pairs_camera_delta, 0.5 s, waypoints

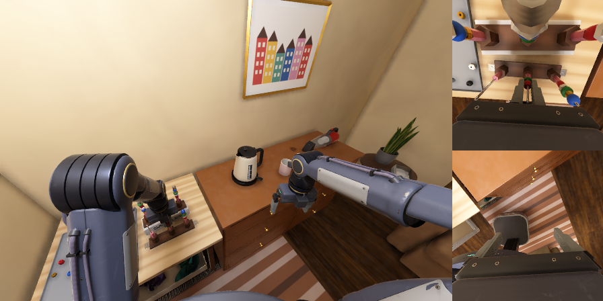R 232 216 556, 0 80 60, 100 -3 4, 110. L -262 325 677, 0 81 59, 89 -27 36, 14. Base. Camera 1568, 0 -80 -60

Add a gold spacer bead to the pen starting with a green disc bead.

R: position x=+0 y=+0 z=+0 rotation rx=+0.3 ry=+0.1 rz=-0.1 | L: position x=+1 y=-7 z=-6 rotation rx=+0.2 ry=+0.0 rz=+0.0 grip=+15 | base forward=+0 left=+0 turn_left=+0.0
